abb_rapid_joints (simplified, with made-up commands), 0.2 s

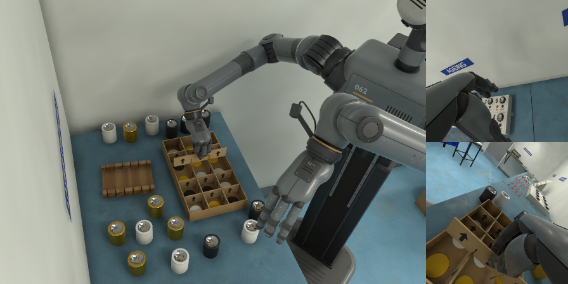R joints -38 53 21 107 100 -71 -86, 287 -467 97, 6 4 -100, 42 91 6, 0, tips 17 40 123, 24 55 124, 6 53 125, -14 43 56. L joints 101 42 -64 74 -107 87 -127, 619 -19 535, 0 0 -100, -100 0 0, 96, tips 17 13 122, 29 -106 123, 6 -107 125, -18 -107 121. Torso joints 785. Base. Camera 1102 118 1186, -58 -39 -71, -63 77 9
T_ROB_R: MoveAbsJ [-38.3,52.6,21.3,106.8,99.7,-71.2,-86.3], v10, fine, tool0;
T_ROB_R: g_MoveTo 0.0;
T_ROB_R: Set_thumb [16.7,39.9,123.3];
T_ROB_R: Set_index [24.2,55.1,123.8];
T_ROB_R: Set_middle [5.6,53.2,124.8];
T_ROB_R: Set_ring [-13.6,43.3,56.1];
T_ROB_L: MoveAbsJ [101.3,42.0,-63.5,74.2,-107.4,86.9,-126.9], v10, fine, tool0;
T_ROB_L: g_MoveTo 96.0;
T_ROB_L: Set_thumb [16.9,12.6,122.0];
T_ROB_L: Set_index [29.1,-106.0,123.5];
T_ROB_L: Set_middle [5.6,-106.9,124.6];
T_ROB_L: Set_ring [-18.0,-107.0,121.0];
Set_torso [785.0];
Set_base [0.0,0.0,0.0];

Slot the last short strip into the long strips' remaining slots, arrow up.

T_ROB_R: MoveAbsJ [-37.4,52.1,20.0,105.6,99.1,-70.8,-87.2], v50, fine, tool0;
T_ROB_R: g_MoveTo 0.6;
T_ROB_R: Set_thumb [18.7,55.2,117.6];
T_ROB_R: Set_index [23.7,47.9,121.0];
T_ROB_R: Set_middle [5.6,45.1,121.1];
T_ROB_R: Set_ring [-13.4,43.4,56.1];
